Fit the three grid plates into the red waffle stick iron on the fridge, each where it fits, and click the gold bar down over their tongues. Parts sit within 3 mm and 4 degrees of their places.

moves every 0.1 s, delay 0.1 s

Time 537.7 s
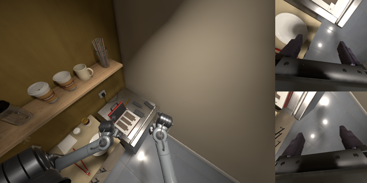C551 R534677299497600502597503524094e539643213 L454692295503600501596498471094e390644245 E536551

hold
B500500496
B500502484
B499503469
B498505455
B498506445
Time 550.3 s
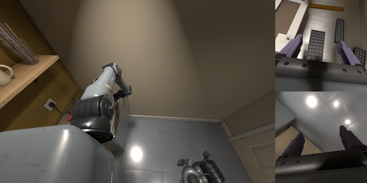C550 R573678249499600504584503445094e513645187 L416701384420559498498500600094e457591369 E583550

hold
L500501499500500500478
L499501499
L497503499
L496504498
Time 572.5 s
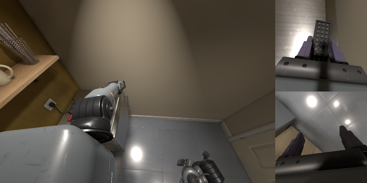C550 R573679249499600504584503445094e513645187 L406715425431571515521500598046e459618358 E583550

L500500500500500500490
L499499501500500500490
hold
hold
hold
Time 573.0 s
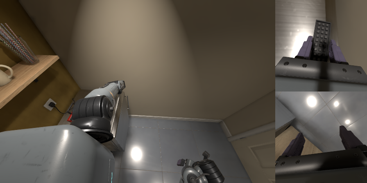C550 R573679249499600504584503445094e513645187 L405715426431571515521500598045e459618358 E583550

hold
L499493500
L499485499
L501474500
L504466496
L505465487
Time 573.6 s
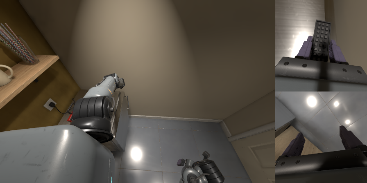C550 R573679249499600504584503445094e513645187 L405709425431571515521500598045e455604365 E583550

L505468477
L504475464
L503481454500498501500
L501487448
L499491447499497500500
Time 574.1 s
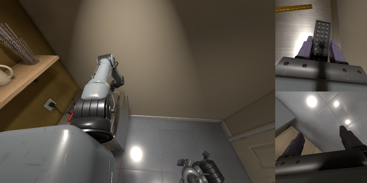C550 R573679249499600504584503445094e513645187 L408693410431571515520499598045e453575371 E583550

L497493447499496500500
L496495447
L496497447500497500500
L496498447500496500500
L495498447499497501500
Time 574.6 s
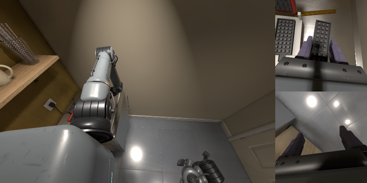C550 R573679249499600504584503445094e513645187 L407689381430571512516499599045e454565371 E583550

L494499447499497501500
L493500448500497500500
L492500449500497500500
L491501448499497500500
L489502449499497500500
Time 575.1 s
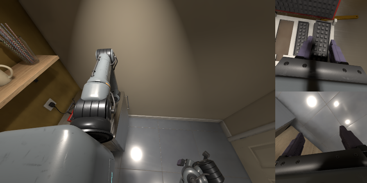C550 R573679249499600504584503445094e513645187 L404689351430571508510499599045e453569371 E583550

L487505450500497501500
L486507454500498501500
L488509467
L490510482500499500500
L494509493
